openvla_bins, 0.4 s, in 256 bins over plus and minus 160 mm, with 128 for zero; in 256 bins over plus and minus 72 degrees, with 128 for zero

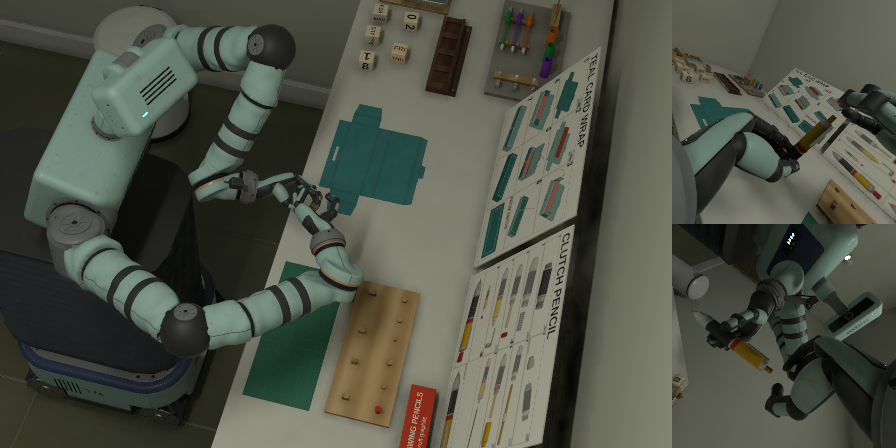R -26 -66 1902, 34 -73 60, -90 -44 -2, 12, tips 14 22 91, 14 57 92, 5 36 62. L -49 -34 1982, 74 66 -9, -63 65 -42, 10, tips 11 -28 104, 17 -50 105, 3 -51 104. Base. Camera 1777, 2 -53 -84

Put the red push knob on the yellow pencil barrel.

120 143 115 128 128 128 39 128 128 128 128 128 128 128 128 128 128 128 128 128 128 128 0 128 128 128 128 128 128 128 128 128 128 128 128
